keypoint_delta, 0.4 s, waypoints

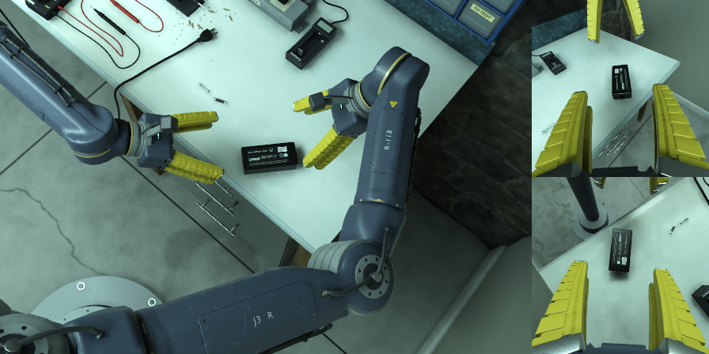R 123 954 445, -55 83 -7, -13 0 99, 96. L -57 964 421, 88 46 11, 13 0 -99, 95. Camera 1063, 4 94 35, 100 -4 0

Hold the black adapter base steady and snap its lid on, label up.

done
